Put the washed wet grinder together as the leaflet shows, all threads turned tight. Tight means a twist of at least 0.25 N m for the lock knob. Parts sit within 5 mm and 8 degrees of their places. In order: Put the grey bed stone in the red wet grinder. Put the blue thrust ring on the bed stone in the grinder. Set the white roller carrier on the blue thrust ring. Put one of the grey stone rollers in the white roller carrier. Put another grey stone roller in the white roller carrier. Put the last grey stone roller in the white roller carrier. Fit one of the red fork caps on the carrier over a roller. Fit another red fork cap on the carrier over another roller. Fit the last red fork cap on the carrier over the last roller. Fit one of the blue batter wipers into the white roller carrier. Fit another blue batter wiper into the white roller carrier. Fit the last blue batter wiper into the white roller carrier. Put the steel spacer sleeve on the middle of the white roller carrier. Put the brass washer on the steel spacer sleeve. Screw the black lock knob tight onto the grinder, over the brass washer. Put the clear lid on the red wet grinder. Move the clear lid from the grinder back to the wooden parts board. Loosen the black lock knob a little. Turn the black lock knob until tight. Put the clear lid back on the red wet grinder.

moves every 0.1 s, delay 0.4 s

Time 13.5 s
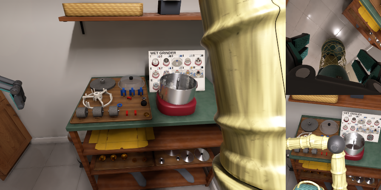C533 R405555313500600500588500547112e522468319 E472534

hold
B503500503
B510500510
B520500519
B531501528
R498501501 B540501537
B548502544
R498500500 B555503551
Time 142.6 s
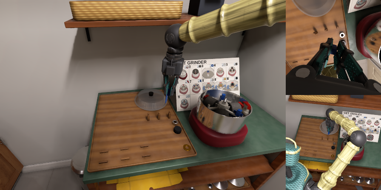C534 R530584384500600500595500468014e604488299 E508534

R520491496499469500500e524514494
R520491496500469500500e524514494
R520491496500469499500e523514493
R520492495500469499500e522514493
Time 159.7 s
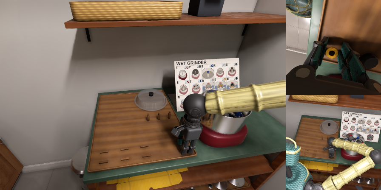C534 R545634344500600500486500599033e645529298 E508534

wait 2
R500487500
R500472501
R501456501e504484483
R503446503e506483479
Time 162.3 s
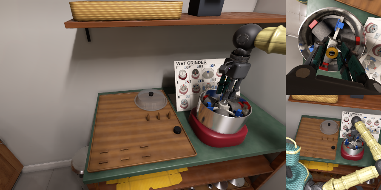C534 R589584376500600500486500599032e657524276 E508534

R499512500
R499509500
R499507500
hold
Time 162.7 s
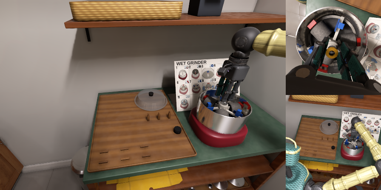C534 R589586376500600500486500599032e657524277 E508534

hold
hold
R500500500
hold
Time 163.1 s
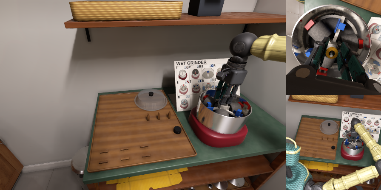C534 R589591376500600500486500599032e657525277 E508534

hold
R499500500
R499500500500500500514
hold
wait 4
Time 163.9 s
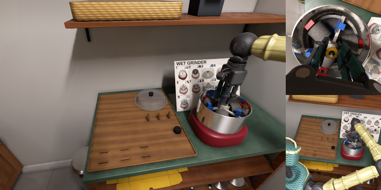C534 R589591376500600500486500599032e657525277 E508534

R498489500500500500508
R494480500
R482478498
R469483496e488488509
R456493494e484488516
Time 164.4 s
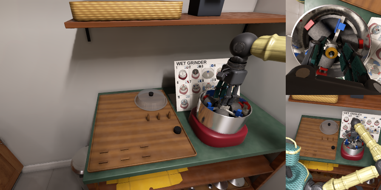C534 R589591376500600500486500599046e657525277 E508534

R447504492e479487521
R444515492e477490524
R446524492e477494526
R452533493e479499527
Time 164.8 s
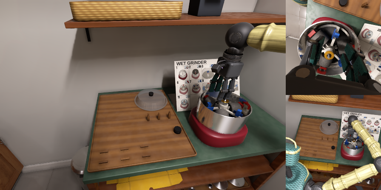C534 R579582375500600500486500599054e654520279 E508534

R459541494e481504527
R468548495e485510526
R477550497e489514523
R487546498e493515518
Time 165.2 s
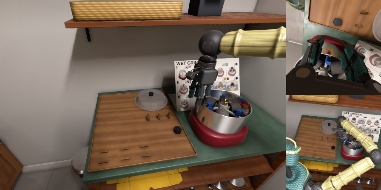C534 R555590371500600500486500599054e644516289 E508534

R495539498e497515513
R498529499e500512509
R499520500e500508506
R500510500e500504503
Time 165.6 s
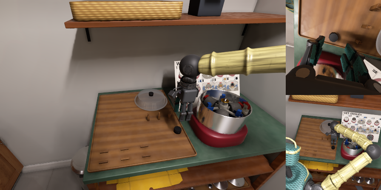C534 R543611370500600500486500599054e637519301 E508534

Re501502500
hold
hold
R499508500500499500500
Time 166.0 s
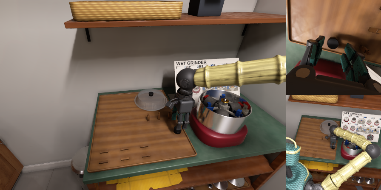C534 R542622370500600500486500599054e635524305 E508534

R499518500
R500522500
R500520500e500510506
R500515499e500509505
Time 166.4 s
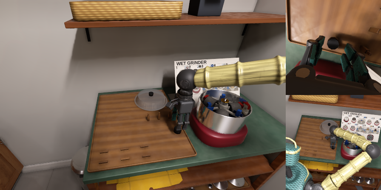C534 R542623370500600500486500599054e636524306 E508534

R500510499e500505503
R500504500e499502502
Re500500500
hold
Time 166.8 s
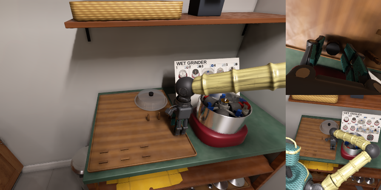C534 R542631370500600500485500599054e635527308 E508534

hold
R499499500500500499460
R499500500500500499460
R500500500500500500460
R500500500500500500490
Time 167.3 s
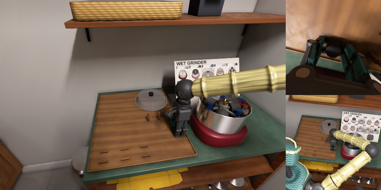C534 R542634369500600500485500599054e635529309 E508534

R500500500500500500490
R499500500500500500490
hold
hold
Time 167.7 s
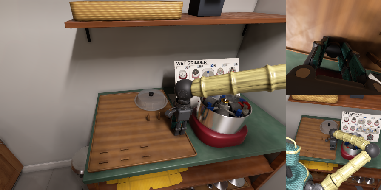C534 R542634369500600500485500599036e635528309 E508534

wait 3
R500487500
R500473500e502490492
R501458500e504486487
R504449501e505482483
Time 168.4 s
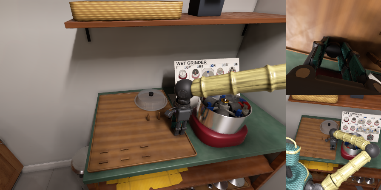C534 R542634370500600500485500599036e634528309 E508534

R509441502500497500500e507481479
R515439502500494500500e510483477
R525443504499492500500e514488475
R534448505499490499500e517493474
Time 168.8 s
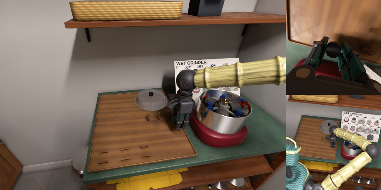C534 R542620370500600500485500599036e636524306 E508534

R544457507500489499500e521500473
R551465508500489500500e524505473
R557476508499490500500e524511475
R558486508500491499500e523513477
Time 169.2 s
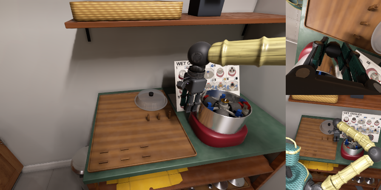C534 R551594371500600500475500597036e641517295 E508534

R552495508500492499500e520514481
R543501506500494499500e515513486
R530508505500497499500
R517510503
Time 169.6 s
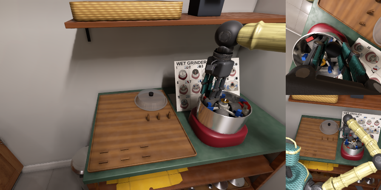C534 R574581374499600500460500592036e651519283 E508534

R507507501500499499500
hold
hold
hold
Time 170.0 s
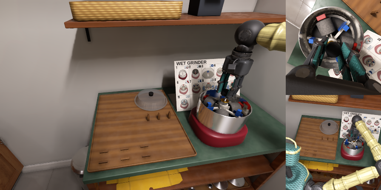C534 R590581376499600500454500589036e658525276 E508534

R500506500500498500500
R500512500500497500500
R500513500
R499509500
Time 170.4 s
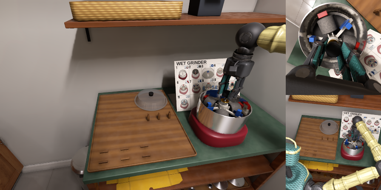C534 R592583376500600500453500588036e658526276 E508534

R499505500
hold
hold
R499501501501508500500
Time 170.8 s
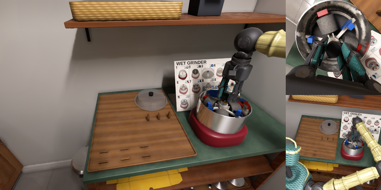C534 R592588376500600500451500587036e659527276 E508534

R498501501501518500500e500499500
R498501501500532500500
R498501501501545500500
R498501500501551500500e496490497
R499501500501552500500
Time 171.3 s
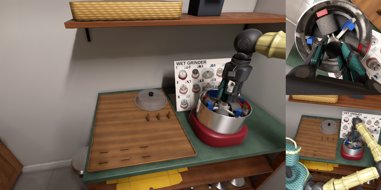C534 R592588376500600500455500589036e659527276 E508534

R499501500501552500500e495489497
R498501500501553500500
R498501500501552500500e494487497
R498501500501552500500
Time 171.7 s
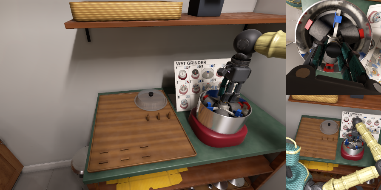C534 R592588376500600500504500600036e657524276 E508534

R498501500500552499500e492486498
R498501500500552499500
R498501500500552499500e490483498
R498501500500552499500
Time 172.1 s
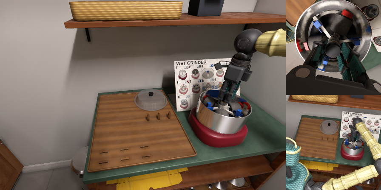C534 R592588376500600500581500559036e655518274 E508534

R498501500500552499500e488481498
R498501500500553499500
R498501500500554499500e484479498
R497501500500555499500
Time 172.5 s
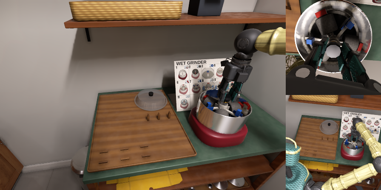C534 R592588376500600500599500484036e651511273 E508534

R497501500500555500500e481477498
R497501500500554500500e480478499
R497501500500554500500e477476499
R497501500500555500500e474475499
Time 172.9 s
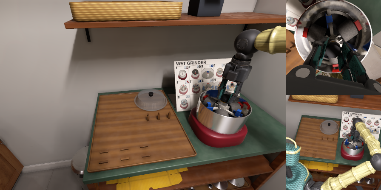C534 R592588376500600500557500418036e645503272 E508534

R497501500500549500500
R497501500500537499500e479482501
R498500500500526499500
R498500500500520500500
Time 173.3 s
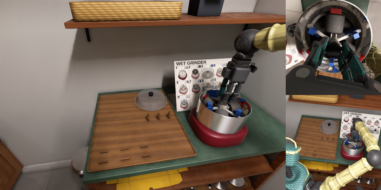C534 R592588376500600500478500402036e636493271 E508534

R498500500500514500500
hold
hold
R499500500
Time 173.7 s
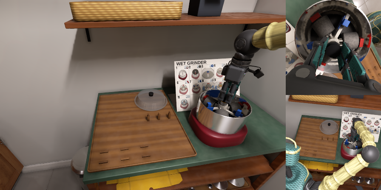C534 R592588376500600500430500428036e628485271 E508534

hold
hold
hold
hold
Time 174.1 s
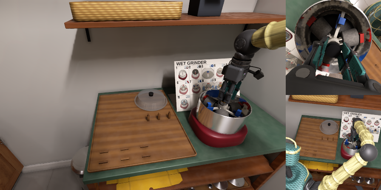C534 R592588376500600500419500441036e625483271 E508534

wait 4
R500500500500500500511
hold
hold
hold
R499500500500496500500
R498500500500488500500
R498501500500475500500e515513501
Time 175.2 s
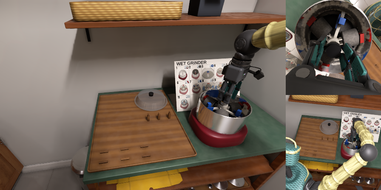C534 R592588376500600500419500441048e625483271 E508534

R499501500500459500500
R500500500500449500500e528525501
R500500500500446500500
R500500500499446500500e525526503
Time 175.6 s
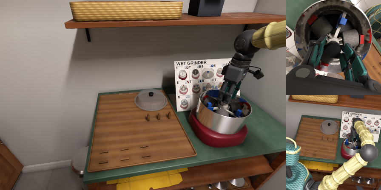C534 R592589376500600500425500434047e626483271 E508534

R499500500499446500500
R499500501500446500500e520524503
R499500500500446500500
R500500499500446500500e516522503
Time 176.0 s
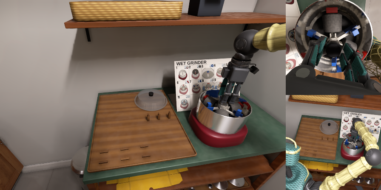C534 R592588376500600500476501403047e637493271 E508534

R499500500500446500500
R499500500499447500500e513520504
R499500500499447500500
R500500500500448500500e510518503
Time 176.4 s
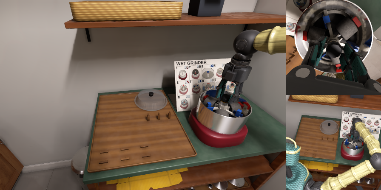C534 R592589376500600500564500423047e646503272 E508534

R500500500500449500500
R499500500500449500500e508516503
R499500500500448500500
R499501500499448500500e507515503
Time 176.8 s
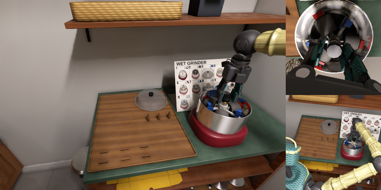C534 R592589376500600500600500494047e652512273 E508534

R499499500499449500500
R500500500500449500500e506514503
R499500499500448500500
R499500499500448500500e505513503
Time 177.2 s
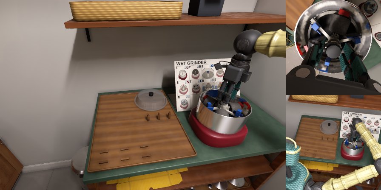C534 R592589376500600500574500567047e655519274 E508534

R499499500500449500500
R500500500500449500500e505512502
R500500500500449500500
R499500500499449500500e503511504
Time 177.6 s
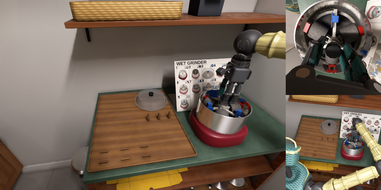C534 R592589376500600500505500600047e658524276 E508534

R499500500499451500500
R499500500500455500500
R499499500500463500500e503507501
R500500500500471500500
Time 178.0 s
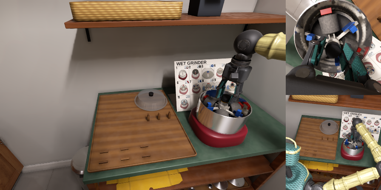C534 R592589376500600500433500574047e660529277 E508534

R500500500500482500500
hold
R499500500500499500500
R499500500
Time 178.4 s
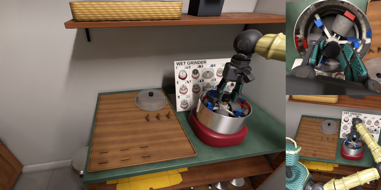C534 R592589376500600500401500516047e661533278 E508534

R499500500500500500460
R500500500500500500460
R500499500500500500460
R498500500500500500490
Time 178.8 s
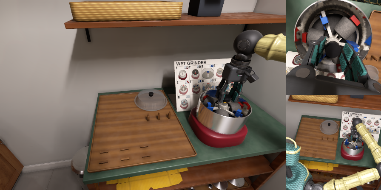C534 R592589376500600500400500499047e661534278 E508534

R498500500500501500490
R498500500500507500490
R498500500500515500500
R498500500500529500500e499497499
